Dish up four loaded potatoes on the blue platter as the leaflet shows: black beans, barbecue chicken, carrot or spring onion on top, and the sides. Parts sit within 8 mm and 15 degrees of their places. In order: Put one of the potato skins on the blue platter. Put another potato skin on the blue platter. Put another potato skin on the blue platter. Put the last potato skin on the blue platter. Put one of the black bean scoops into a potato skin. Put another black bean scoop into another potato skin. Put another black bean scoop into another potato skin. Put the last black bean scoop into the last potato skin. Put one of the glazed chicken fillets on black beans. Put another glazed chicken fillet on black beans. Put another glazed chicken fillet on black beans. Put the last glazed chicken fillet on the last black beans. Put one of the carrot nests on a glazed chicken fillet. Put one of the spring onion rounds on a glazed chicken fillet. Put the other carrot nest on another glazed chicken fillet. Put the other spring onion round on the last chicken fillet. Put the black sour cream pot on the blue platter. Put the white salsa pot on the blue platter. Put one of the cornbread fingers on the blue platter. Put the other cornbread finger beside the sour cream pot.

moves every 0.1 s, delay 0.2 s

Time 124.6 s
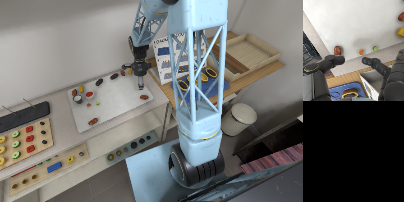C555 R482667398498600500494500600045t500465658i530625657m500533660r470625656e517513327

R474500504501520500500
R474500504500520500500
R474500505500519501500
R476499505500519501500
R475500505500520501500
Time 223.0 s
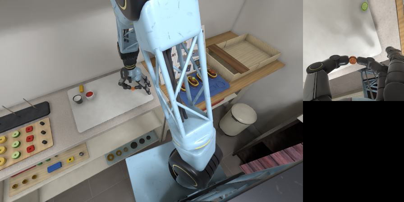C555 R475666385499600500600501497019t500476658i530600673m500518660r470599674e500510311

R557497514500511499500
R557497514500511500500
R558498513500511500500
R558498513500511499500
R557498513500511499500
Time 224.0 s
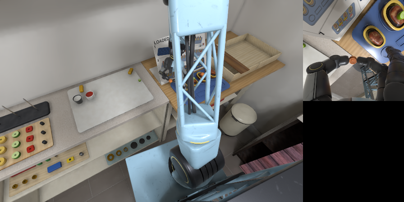C555 R538663400500600500590500457019t500476658i530600673m500518660r470600674e519511323

R529506507500506500500e511505514
R519508505501504499500
R509506502
hold
R500500500500500500500
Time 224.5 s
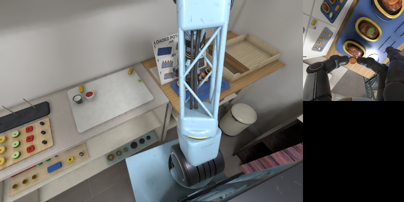C555 R554666404500600500585500447019t500476658i530600673m500518660r470600674e523513330

hold
R500500500
hold
hold
hold
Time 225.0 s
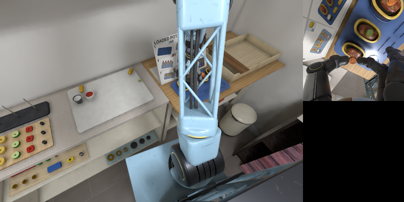C555 R555666404500600500585500447019t500476658i530600673m500518660r470600674e523513330

R500505499
R500510498m500495498r500500499
R500515498
R500516499
R501513499
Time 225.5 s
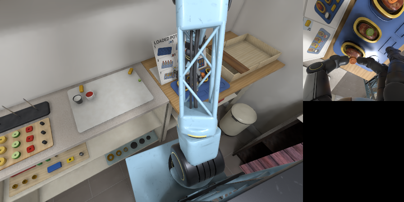C555 R555669403500600500585500447019t500476658i530600673m500518660r470599674e523514331

R501509500t500502499m500496498
R500505500t500501500m500499500
Rt500499500m500501500
hold
Rt500499500m500501500
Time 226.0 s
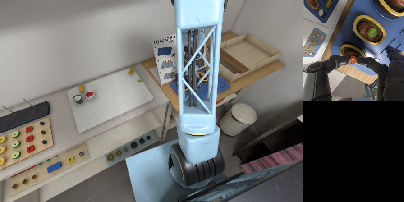C555 R555674403500600500585500447020t500476658i530600673m500519661r470600673e523516335

R500500500t500498500
Rt500496500m500503500
Rt500494500i500508496m500507500r500508496
Rt500496500i500515491r500516491
Rt500498500i500518488r500519488
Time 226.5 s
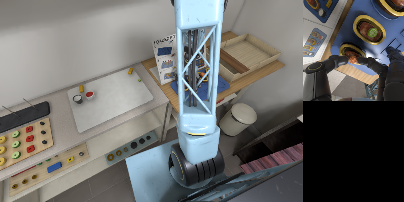C555 R555674403500600500585500447025t500473658i530600673m500521661r470600673e523516335

Ri500515489r500515489
R500499500i500510492r500509492
R500492500t500501500i500506495r500506495
R499483499500499500500i500504497
R493475494500496500500
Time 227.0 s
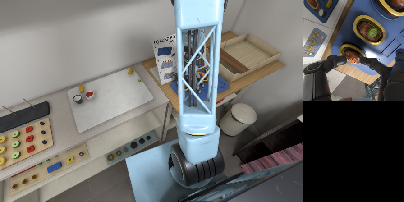C555 R555674403500600500585500447034t500470658i530621659m500527661r470621659e523516335

R485473488500492500500
R474478480500487500500
R466487475500483500500
R462496472499480500500
R462500471499480500500
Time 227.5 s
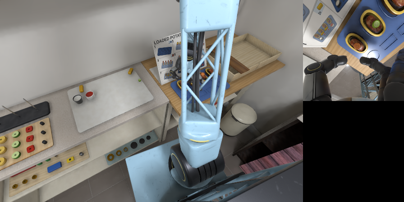C555 R545662396500600501593500463033t500471658i530625657m500527661r470625657e523508319

R462501471500480500500
R462502471500480500500
R462503471499480500500
R462503472499480500500
R462503471500481500500
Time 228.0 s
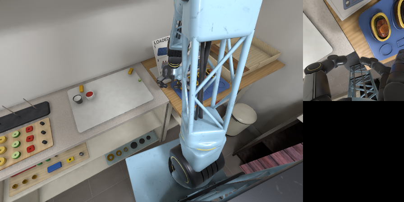C555 R527663382500600500600500495033t500471658i530625657m500527661r470624657e522505309

R462502471500481501500
R461503473499480501500
R460503475499480501500
R458503478500480500500
R457503482500480500500
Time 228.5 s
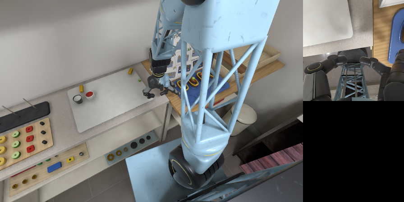C555 R507664368500600500595500531033t500471658i530625657m500527661r470624657e522502300

R455504493499480501500
R457504506499481501500
R464503522500481501500
R473502535500480501500
R483502544500480501500
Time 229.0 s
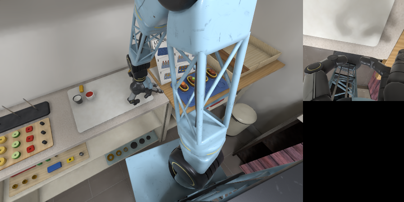C555 R485666364501600500578499562033t500471658i530625657m500527661r470624657e515503300

R490502547500480501500
R496501548500481500500
R500501548500481500500
R501501548501481501500
R502501548501480501500
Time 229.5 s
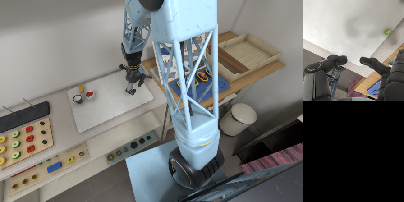C555 R478667387501600499551500586033t500471658i530625657m500527661r470624657e508510315

R502502548501480500500
R501504547501481500500
R501506541500483500500
R501507534501486500500
R501510525501490500500
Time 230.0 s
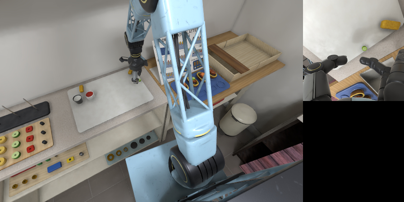C555 R478668412500600500518500598033t500471658i530625657m500527661r470624657e508518332

R501511515501494500500
R501507507
R500502502
hold
hold
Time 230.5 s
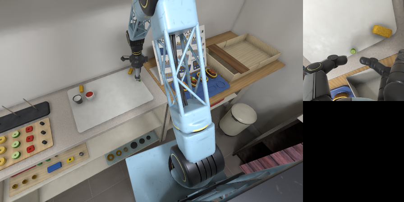C555 R479673421501600500504500600033t500471658i530625657m500527661r470624657e508524342

hold
R500505499m500499499
R500511499
R500519499
R501524499
R501525499
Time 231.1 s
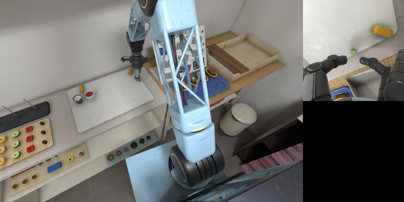C555 R479675421500600500505500600032t500471658i530625657m500526660r470624657e507524343

R500521500t500501500m500499500
R500515500500499501500t500505500m500495500
R500509500
R501504500m500495500
Rt500503500m500495500
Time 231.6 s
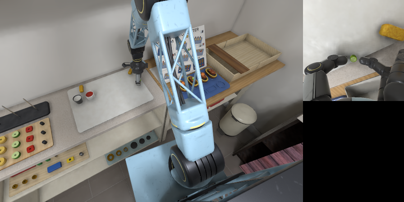C555 R479686421500600500504500600030t500472658i530625657m500525660r470624657e506529348

Rt500503500m500495500
Rt500503500m500495500
Rt500504500m500495500
Rt500499500m500499500
Rt500501499i500499501m500497498r500499501
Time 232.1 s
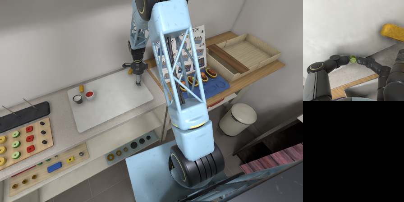C555 R479687421500600500504500600017t500477658i530625657m500518660r470624657e506530349

Rt500502498i500495504m500495497r500495504
R500499499t500503498i500491508m500494497r500491508
R500492499t500502499m500497499
R500482500t500503499i500492506m500496499r500492506
R500470498500501500500i500493505r500493505
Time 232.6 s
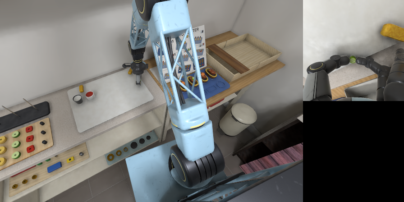C555 R479686420500600500504500600015t500478657i530619662m500516659r470618662e506530349

R500462494500503500500i500494504r500494504
R501461479500508500500i500494504m500495498r500494504
R502465465500514500500
R502475454500518500500t500503499i500495503r500495503
R504486451499519499500
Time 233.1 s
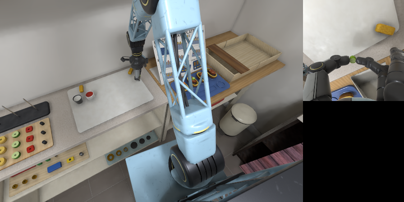C555 R479668413499600501515500599014t500478657i530608670m500516660r470608670e509518334

R507494451499519500500
R512496452499520500500i500497501r500497501
R521496456499520500500
R530497462499520500500i500497501r500497501
R540498474499520500500i500497502r500497501
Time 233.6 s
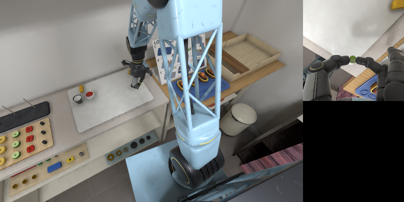C555 R485663388500600501549499587014t500478658i530603672m500516660r470603672e513508314

R547498485499519500500
R549498497499519499500
R550499505499520499500
R549500510499520499500
R550500514499520500500
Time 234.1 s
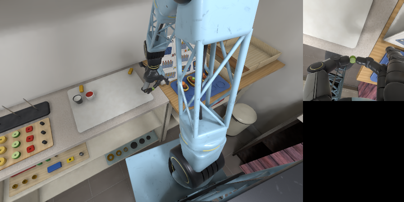C555 R508662381500600500576500565014t500478658i530600674m500516660r470600673e521504307

R549500516500520500500
R548500516500519499500
R547500517500519499500
R548500517500520499500
R548500517500520499500
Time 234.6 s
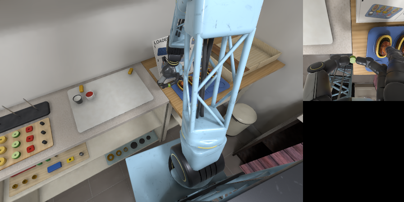C555 R530662388499600500593501537014t500478658i530600674m500516660r470600673e525505312

R548500517500520499500
R547500517500520500500
R547500518501519500500
R547500519501519499500
R547500520500520499500
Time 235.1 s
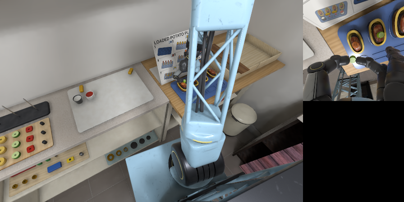C555 R558662398499600500600501498014t500478658i530600674m500516660r470600673e529509323

R546500522500520499500
R545500523500520499500
R543500524501519500500
R543500526501519500500
R542499528500520499500
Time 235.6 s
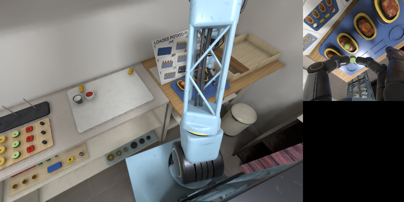C555 R579662408500600499594500466014t500478658i530600674m500516660r470600673e533515334

R540499530500520499500
R538500532501520500500
R538501532501519500500
R533503529500517500500
R526505525500514499500
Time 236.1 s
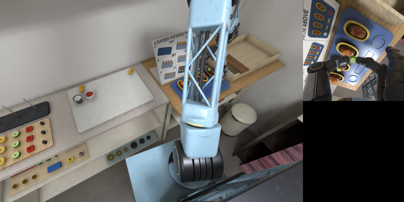C555 R600662424499600500576500435014t500478658i530600674m500516660r470600673e538525350

R519508518501510499500
R512509511501506500500
R506507505501503500500
hold
hold
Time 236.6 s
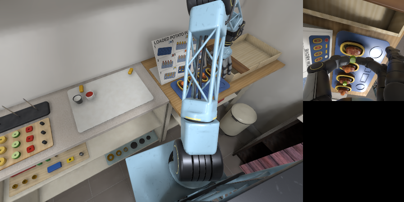C555 R612666433499600499561500421014t500478658i530600674m500516660r470600673e543537362

hold
hold
R499505501
R498510501
R499515501
R499516500
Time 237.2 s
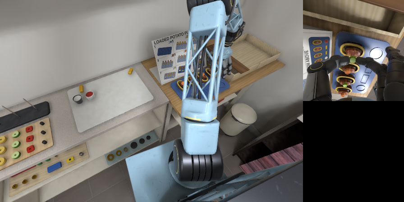C555 R611668434500600500561500421014t500478658i530600674m500516660r470600673e543538363

R500513500
R500509500t500502499m500496498
R500505500t500501500m500499500
R499503499t500499500m500501500
hold
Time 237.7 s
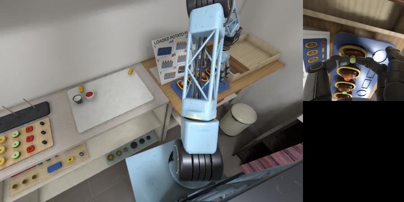C555 R611674434500600500561500421014t500478658i530600674m500516660r470600673e544540365

Rt500499500
Rt500498500m500501500
Rt500496500m500503500
Rt500493500i500508495m500509500r500508496
Rt500495500i500516490m500507500r500516490
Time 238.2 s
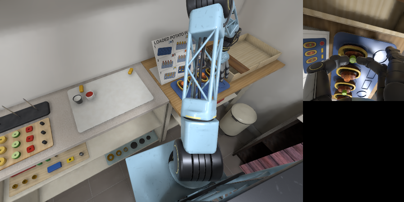C555 R611675434500600500561500421017t500477658i530600674m500517660r470600673e544540365

Rt500498500i500516490r500519488
Rt500501500i500515489r500516489
R500499500i500510492
R500494500i500507494r500505496
R500487500i500504496r500503498
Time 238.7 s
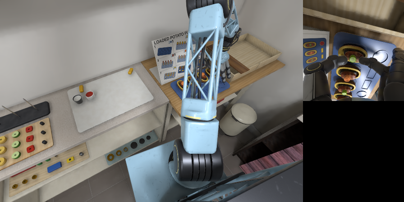C555 R611674434500600500561500421030t500472658i530618662m500525660r470621661e544540365

R500479500i500502498
R500474500
R500473500i500501499
R500478499r500501499
R500487500
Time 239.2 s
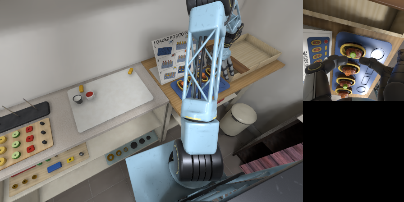C555 R611665434500600500561500421029t500473658i530624657m500525660r470623658e543536361

hold
Rr500502498
hold
hold
Rt500493508i500496504m500507507r500498502
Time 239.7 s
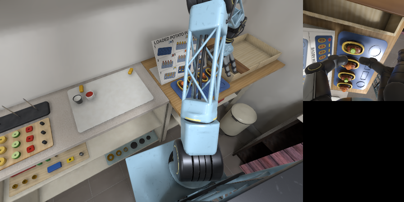C555 R611661434500600500561500421029t500473658i530624657m500525660r470623659e542534360

Rt500473518i500485511m500528517r500487509
Rt500449520i500475517m500551519r500476515
Rt500447512i500471517m500556510r500478514
Ri500479511
Rt500481497r500489504
Rt500489497m500505498
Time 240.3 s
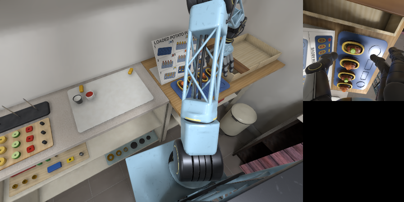C555 R611661434500600500561500421134t500423680i530598675m500580681r470599675e542534360

Rm500502499
R499500499t500500498i500497500m500499499r500497500
R493500497500497500500t500506499i500494500m500496500r500495500
R484500494500494500500t500510500i500491500m500492500r500492500
R473500489500490500500t500510500i500490500m500490500r500490500
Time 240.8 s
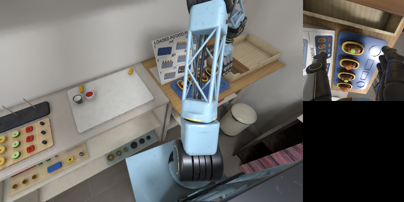C555 R611661434500600500561500421152t500409676i530590678m500590678r470590678e542534360

R463501485500487500500t500510500i500490500m500490500r500490500
R455501482500484500500i500490500m500490500r500490500
R450501480500482500500t500506500i500490500m500490500r500490500
R448501479500481500500t500505500i500489500m500489500r500489500
R447501478499481500500t500506500i500489500m500489500r500489500
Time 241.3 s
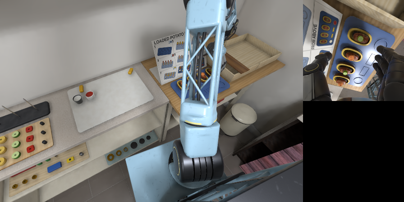C555 R593661427500600500578500437127t500424676i530573678m500574678r470574678e534525349

R447501478499481500500t500507499i500489500m500489500r500488500
R446501479500480500500t500507499i500489500m500489500r500489500
R447500479500480500500t500508499i500488500m500489500r500488500
R447500479499481500500t500509500i500488500m500489500r500488500
R447501479499481500500t500510500i500495500m500495500r500495500
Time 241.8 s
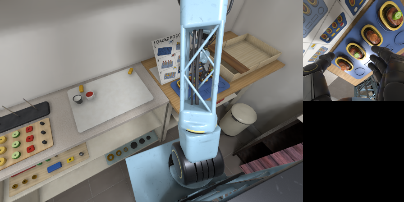C555 R568662417500600501594500465104t500432676i530558678m500559678r470558678e527517338

R447502479499481500500t500510500i500495500m500495500r500495500
R447501479499481501500t500510500m500496500
R447501479499481501500t500510500
R446501480500480501500t500501500i500497500r500497500
R446501481500480500500t500501500i500499500r500499500
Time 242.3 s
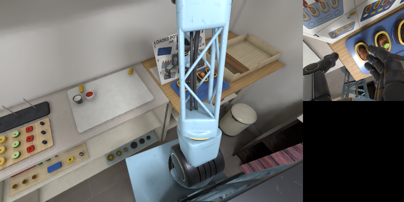C555 R538662405500600500600500503079t500446676i530547678m500548678r470547678e520511323

R446501482500481500500t500502500
R445501484500481501500t500502500r500499500
R446501484499481501500t500505500i500498500m500497500r500498500
R446501484499481500500t500502500i500501500m500499500r500501500
R444501485500481500500t500502500i500499500m500499500r500499500
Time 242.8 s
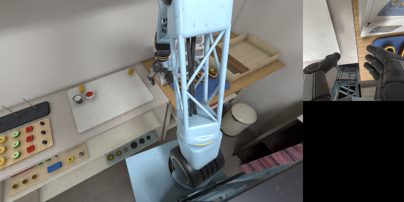C555 R513663396500600501594499534074t500449676i530546678m500547678r470546678e516508317

R444501486500480501500i500501500m500501500r500501500
R445501488500480501500
R445502489499481501500
R444501489499481500500
R444501490500481500500
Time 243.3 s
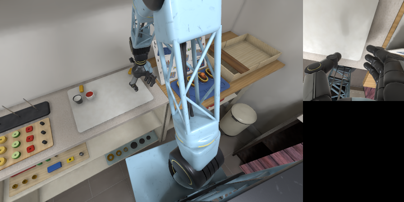C555 R484663389500600500576499565071t500451676i530545678m500546678r470545678e508509314

R443501491500480501500
R443501492500480501500
R444500493500481501500
R444501493500481501500
R444501493500481501500
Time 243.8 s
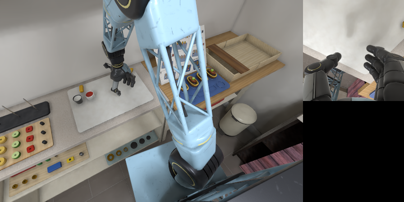C555 R452664384501600500546500589071t500451676i530546678m500546678r470546678e496513315

R443501492500481501500
R443501493500481501500
R444501493500480500500
R444501493500480500500
R444501492500481501500e478517510
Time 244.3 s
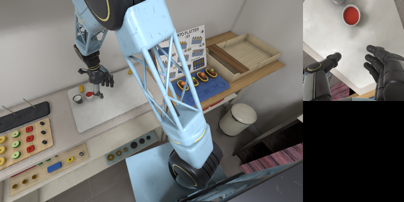C555 R422665380500600500513500599071t500451676i530546678m500546678r470546678e484521319

R444502492500481501500e478519511
R445504494501481501500
R451506494500483501500
R460508494500486501500
R473510497500491501500
